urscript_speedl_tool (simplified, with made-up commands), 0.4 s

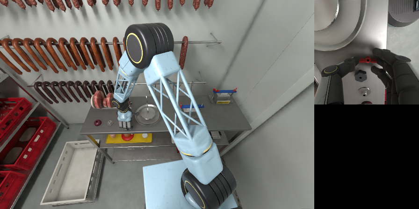R -226 831 514, 1 100 0, -12 0 -99, 47, tips 0 -32 175, 30 24 177, 0 38 179, -30 25 177. Camera 855, 0 76 65, 100 0 0

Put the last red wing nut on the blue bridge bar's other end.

speedl(in_tool([0.009, -0.002, -0.120, -0.01, 0.00, 0.26]), a=5)
rq_move(201)
set_thumb([0.000, -0.007, 0.003])
set_index([0.000, 0.003, 0.000])
set_middle([0.000, 0.005, -0.001])
set_ring([0.000, 0.004, 0.000])
